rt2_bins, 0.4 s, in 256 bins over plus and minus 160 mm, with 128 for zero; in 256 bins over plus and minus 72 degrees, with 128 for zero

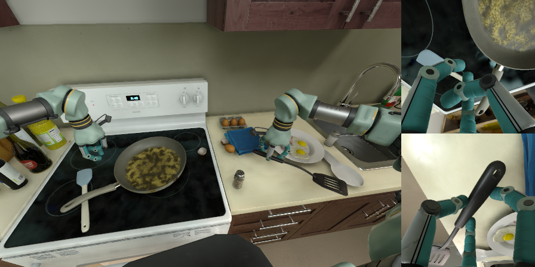R 442 -407 169, -5 3 -100, 62 -79 -5, 44, tips 0 -8 145, 33 24 147, -32 24 148. L 615 243 189, 0 0 -100, -13 -99 0, 21, tips 0 -28 102, 12 -7 147, -12 -7 147. Base. Head -15 40. Camera 109 -24 651, 74 -20 -65, -27 -96 0

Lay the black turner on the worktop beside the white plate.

0 148 126 95 128 128 128 203 128 128 128 128 128 128 128 128 128 128 128 128 128 128 128 218 128 128 127 128 128 128 128 128 128 128 128 128 128 128
